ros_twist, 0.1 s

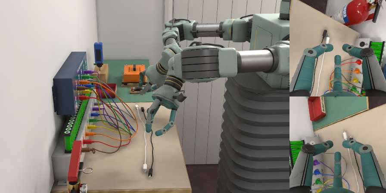R 522 -224 112, 48 -48 -73, -51 53 -68, 27, tips 0 -21 147, 19 11 147, -19 11 147. L 503 197 129, 44 51 -74, 47 57 68, 26, tips 0 21 147, 18 -11 147, -18 -10 147. Base. Camera 549 1194 635, -2 -93 -37, -100 2 0

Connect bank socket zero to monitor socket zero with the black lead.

right_twist: {linear: {x: -0.017, y: -0.001, z: -0.147}, angular: {x: 0.01, y: 0.04, z: -0.17}}
right_gripper: {position: 0.027}
right_thumb: {thumb_x: 0.000, thumb_y: 0.000, thumb_z: 0.000}
right_index: {index_x: 0.000, index_y: 0.000, index_z: 0.000}
right_middle: {middle_x: 0.000, middle_y: 0.000, middle_z: 0.000}
left_twist: {linear: {x: -0.026, y: 0.067, z: -0.178}, angular: {x: 0.05, y: 0.04, z: 0.22}}
left_gripper: {position: 0.026}
left_thumb: {thumb_x: 0.000, thumb_y: 0.000, thumb_z: 0.000}
left_index: {index_x: 0.000, index_y: 0.000, index_z: 0.000}
left_middle: {middle_x: 0.000, middle_y: 0.000, middle_z: 0.000}
cmd_vel: {linear: {x: 0.000, y: 0.000}, angular: {z: 0.00}}
